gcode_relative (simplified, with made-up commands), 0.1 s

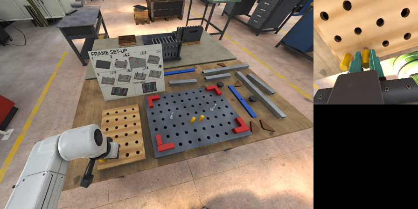R 629 348 40, 0 0 -100, -16 -99 0, 18. Base. Head -12 55. Camera 513 180 541, 56 -12 -82, -21 -98 0

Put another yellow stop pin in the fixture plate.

G91 G1 X2.7 Y-5.7 Z14.6 A0.0 B0.0 C0.0 S8.2
